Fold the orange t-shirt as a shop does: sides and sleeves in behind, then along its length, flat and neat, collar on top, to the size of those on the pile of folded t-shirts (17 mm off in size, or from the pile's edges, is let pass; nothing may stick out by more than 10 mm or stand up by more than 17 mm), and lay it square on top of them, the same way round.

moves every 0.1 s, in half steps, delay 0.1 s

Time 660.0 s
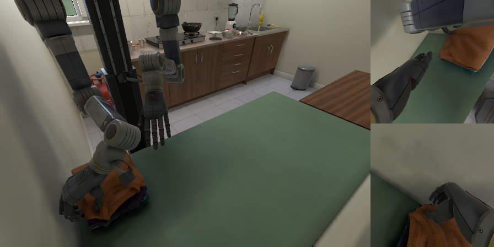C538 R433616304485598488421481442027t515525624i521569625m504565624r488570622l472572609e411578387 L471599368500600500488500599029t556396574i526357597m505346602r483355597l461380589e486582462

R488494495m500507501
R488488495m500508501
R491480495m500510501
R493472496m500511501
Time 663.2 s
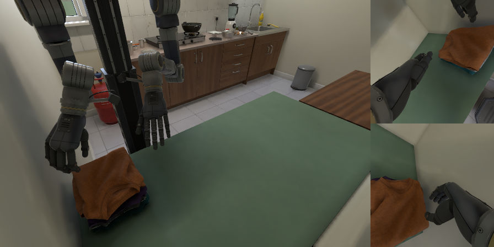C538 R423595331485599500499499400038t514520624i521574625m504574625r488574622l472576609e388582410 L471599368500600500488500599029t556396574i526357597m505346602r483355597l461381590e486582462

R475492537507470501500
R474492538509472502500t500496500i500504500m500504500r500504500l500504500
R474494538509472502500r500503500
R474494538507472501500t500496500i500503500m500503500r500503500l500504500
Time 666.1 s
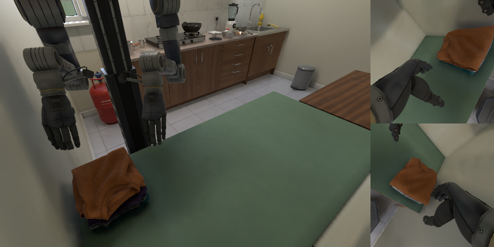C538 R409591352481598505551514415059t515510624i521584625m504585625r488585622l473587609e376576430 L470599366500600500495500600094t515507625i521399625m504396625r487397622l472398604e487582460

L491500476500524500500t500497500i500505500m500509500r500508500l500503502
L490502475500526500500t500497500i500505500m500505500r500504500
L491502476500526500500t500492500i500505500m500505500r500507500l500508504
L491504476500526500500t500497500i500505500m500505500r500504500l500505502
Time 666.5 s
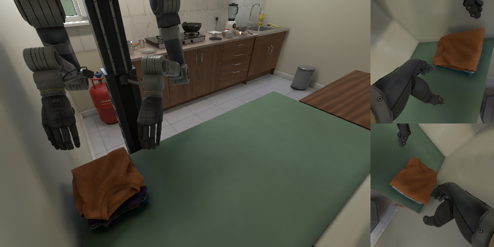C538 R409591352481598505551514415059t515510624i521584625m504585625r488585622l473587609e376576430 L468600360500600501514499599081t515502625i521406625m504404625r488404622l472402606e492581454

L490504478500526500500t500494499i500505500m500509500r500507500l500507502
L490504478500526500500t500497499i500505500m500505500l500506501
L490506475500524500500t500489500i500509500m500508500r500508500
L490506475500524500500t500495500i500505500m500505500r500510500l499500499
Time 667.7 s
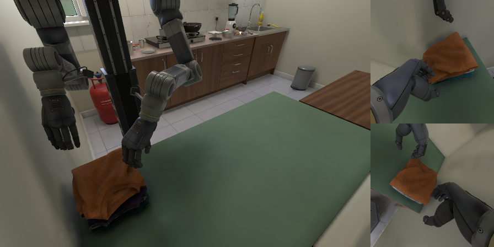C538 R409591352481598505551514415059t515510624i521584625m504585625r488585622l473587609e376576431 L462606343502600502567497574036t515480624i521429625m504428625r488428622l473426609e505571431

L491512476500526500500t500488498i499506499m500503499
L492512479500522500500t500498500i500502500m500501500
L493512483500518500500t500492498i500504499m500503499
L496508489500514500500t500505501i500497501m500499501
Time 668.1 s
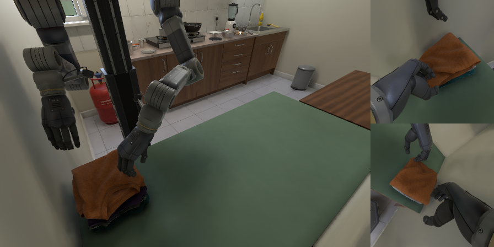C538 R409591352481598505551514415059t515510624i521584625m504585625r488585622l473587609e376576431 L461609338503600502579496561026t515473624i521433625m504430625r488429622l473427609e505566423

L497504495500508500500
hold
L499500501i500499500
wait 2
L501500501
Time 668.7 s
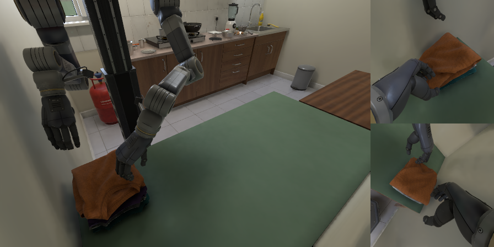C538 R409591352481598505551514415059t515510624i521584625m504585625r488585622l473587609e376576431 L460610336503600502582496557032t515477624i521430626m504430626r488429622l473427609e505564420

L501504501499502501500
L500508503
L500510503
L500514503499500501500
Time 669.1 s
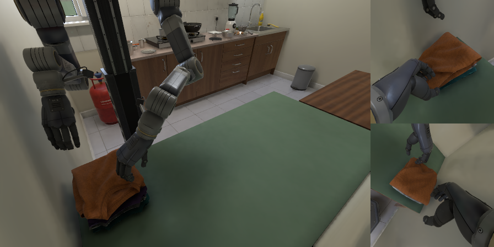C538 R409591352481598505551514415059t515510624i521584625m504585625r488585622l473587609e376576431 L460611336502600502583497556032t515477624i521430626m504430626r488429622l473427609e504565420

L500516503t500499500l500501500
L502518504499500501500
L500516503
L501514501499500501500
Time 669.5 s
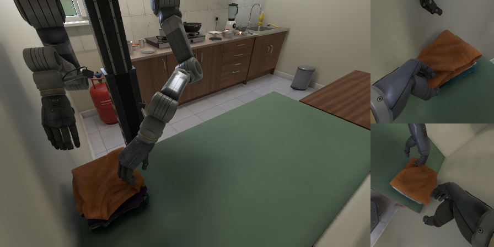C538 R409591352481598505551514415059t515510624i521584625m504585625r488585622l473587609e376576431 L460615336501600501583498556031t515476624i521430626m504430626r488429622l473427609e504566421

L501512501
L500510503499500501500
L500506503
hold
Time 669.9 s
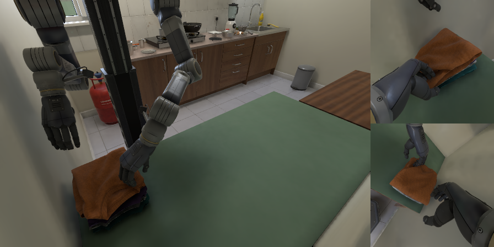C538 R409591352481598505551514415059t515510624i521584625m504585625r488585622l473587609e376576431 L460618336500600501583500556031t515476624i521430626m504430626r488429622l473428609e503566422

hold
Lt500499500i500501500m500501500r500504500l500503500
Lt500494499i500504499m500502499r500507500l500506500
L499500501t500497500i500504500m500504500r500503500l500503500
Lt500495499i500503499m500502499r500504500l500504500
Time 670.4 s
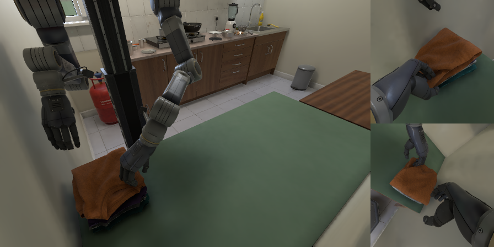C538 R409591352481598505551514415059t515510624i521584625m504585625r488585622l473587609e376576431 L460618336500600500583500556026t515473624i521432625m504431625r488434622l472432609e503566422

L499498501t499500500i500501500m500502500r500498500l500499500
L499498501
Lt500500501i500502501m499502501r500499500l500499500
L499500501t500496500i500502500m500501500r500504500l500504500
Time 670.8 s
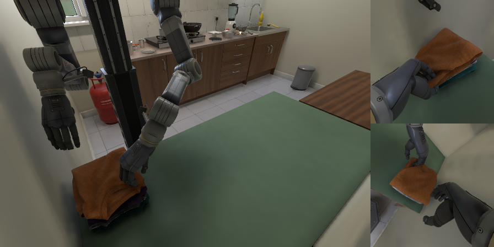C538 R409591352481598505551514415059t515510624i521584625m504585625r488585622l473587609e376576431 L460618336500600501583500556023t515472624i521434625m504433625r488433622l472432609e503566422

L497500500t500498500i500503500m500503500r500503500l500503500
L497500500t500496499i500503499r500506500l500506500
L497498500t501492498i500505499m500503499r500505500
L497498500t500499500i500501500m500501500
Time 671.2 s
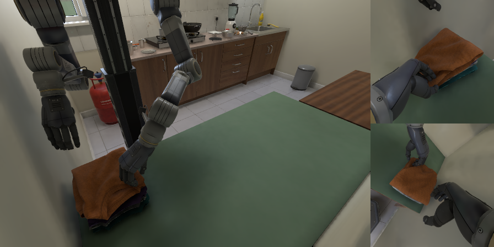C538 R409591352481598505551514415059t515510624i521584625m504585625r488585622l473587609e376576431 L459618335500600501583500556016t515468624i521437625m504436625r488438622l472437609e503566421

L497500500t500495498i500503499m500502499l500502500
L496500499t501489497i500507498m500504499r500501500
L496498499t502484494i500509497m500505498r500501500
L497498500t501488496l500501500
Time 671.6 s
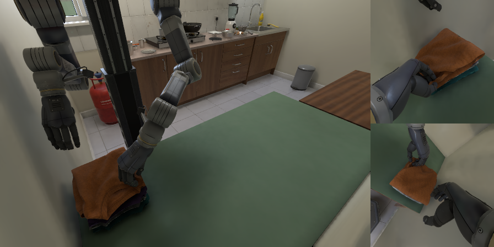C538 R409591352481598505551514415059t515510624i521584625m504585625r488585622l473587609e376576431 L459618335500600501583500556003t516459621i521442624m504440624r488441622l472440609e502566421

L497498500i500506498m500503499r500502500l501502500
L497498500t501491497
L497498500i499507498
L497500500m500503499r500501500l500501500
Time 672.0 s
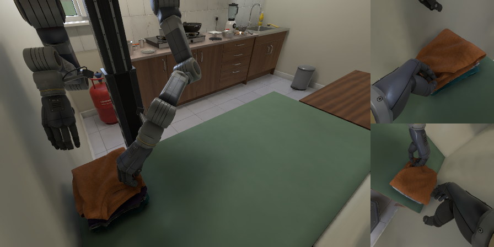C538 R409591352481598505551514415059t515510624i521584625m504585625r488585622l473587609e376576431 L458618334500600501583500556001t516457621i521442624m504441624r488443622l473441609e502565420

L497500500t501490496r500501500
Lr500501500l500501500
L499498501i500508497
Lm500503499r500501500l500501500
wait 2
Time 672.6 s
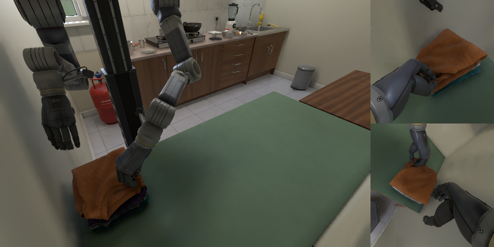C538 R409591352481598505551514415059t515510624i521584625m504585625r488585622l473587609e376576431 L458618334500600501583500556000t516457621i521442624m504442624r488445622l473443609e502565420

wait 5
Lm500503499
hold
hold
L500496503
L500494503t501489496
L500492503e508496499
L501488501i500509498
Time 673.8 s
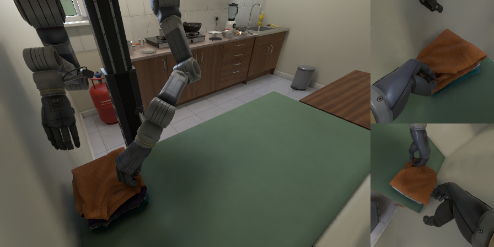C538 R409591352481598505551514415059t515510624i521584625m504585625r488585622l473587609e376576431 L458617334500600501583500556000t516457622i521442624m504442624r488445622l473443609e502565420

L503486500m500504499r500501500l500501500
L503490500
L504492498t501488495i499510496r500502500l500501500
L505494497t501487495m501504499l500501500
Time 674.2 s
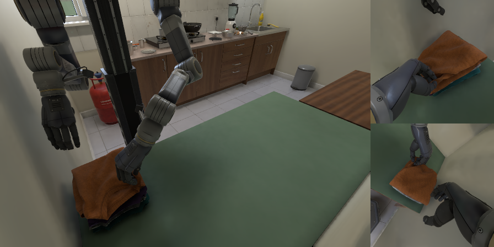C538 R409591352481598505551514415059t515510624i521584625m504585625r488585622l473587609e376577431 L458615333500600501583500556000t516458622i521443625m504443624r488446622l472444609e503564419

L507496495
L505496494
L507496493l500501500
L508498491m500505498
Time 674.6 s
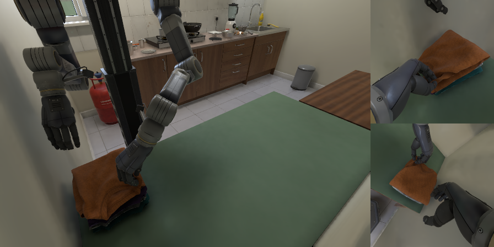C538 R409591352481598505551514415059t515510624i521584625m504585625r488585622l473587609e376577431 L459614332500600501583500556000t516458622i521443625m505443625r488447622l472445609e503563418

L508498491
L507498493
L507498493
L508500494
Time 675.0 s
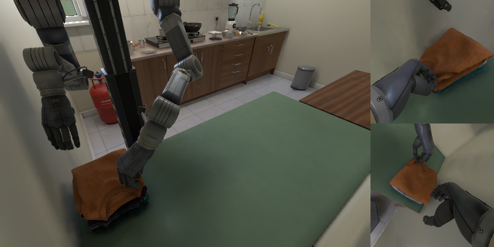C538 R409591352481598505551514415059t515510624i521584625m504585625r488585622l473587609e376577431 L461614329500600501583500556000t516458622i521442625m504443625r488447622l472446609e503562416

L507500493
L507500493
L507500493
L507500493
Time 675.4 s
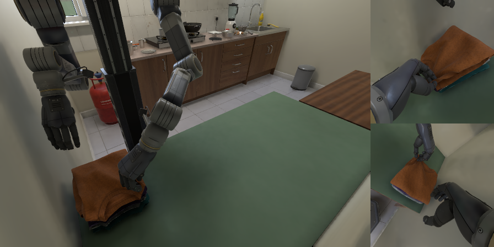C538 R409591352481598505551514415059t515510624i521584625m504585625r488585622l473587609e376576431 L463614327500600501583500556000t516458622i521442625m504443625r488447622l472446609e503560414

L505500494
L504500498
L503500500
hold
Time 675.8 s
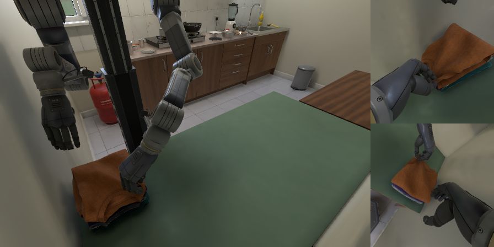C538 R409591352481598505551514415059t515510624i521584625m504585625r488585622l473587609e376576431 L464615326500600501583500556000t516458622i521442625m504443625r488447622l472446609e503559413

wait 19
L501502501497498500500
L501504501
L500506503
L499508504
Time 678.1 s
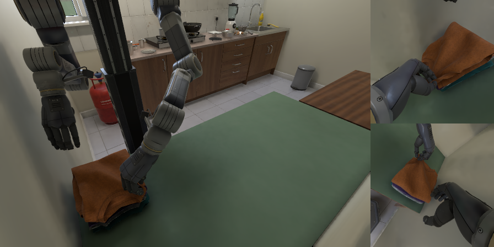C538 R409591352481598505551514415059t515510624i521584625m504585625r488585622l473587609e376576431 L464615325500600499582500557000t516458622i521442625m504443625r488447622l472446609e503560413

L500508503
L500506503
L500502503
L500502503
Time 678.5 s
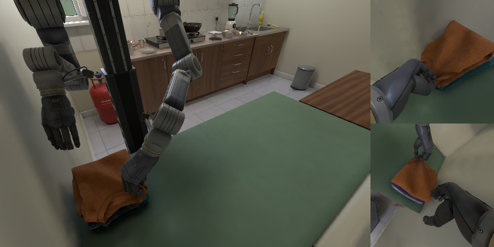C538 R409591352481598505551514415059t515510624i521584625m504585625r488585622l473587609e376576431 L464617326500600499582500557000t516458622i521442625m504443625r488447622l472446609e502560413

Lt500492497i500507498m500502499r500498500l500498500
Lt499502500i500501499m500499500r500494500l500494500
L502498504t499509502i500497500m500496500r500492500l501493500
Lt499510502m500496500l500493500
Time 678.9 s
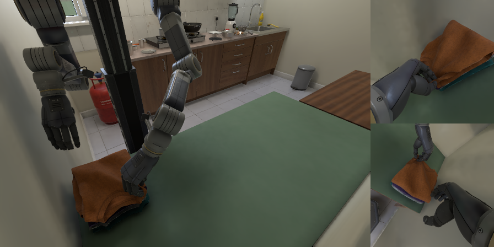C538 R409591352481598505551514415059t515510624i521584625m504585625r488585622l473587609e376576431 L464618326500600499582500557001t516458622i521443625m504443625r488445622l472443609e502560413

L500500503i500496501
Lt500506501i500494501m500496501r500496500l500495500
L502498504t500503500
L504498504t500503500i500493500m500496500r500496500l500496500
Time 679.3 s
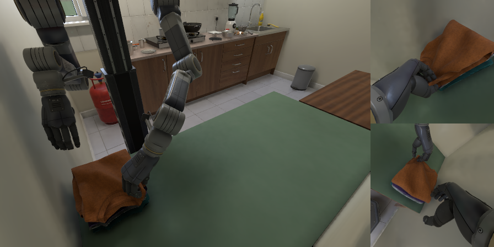C538 R409591352481598505551514415059t515510624i521584625m504585625r488585622l473587609e376576431 L464618326500600499582500557015t515468624i521439625m504438625r488438622l472436609e502560413

L506500505t500504500i500493500m500496500r500496500l500496500
L506498505i500494500
L505498507t500505500i500493500m500495500r500495500l500496500
L505500507t500504500i500494500l500496500
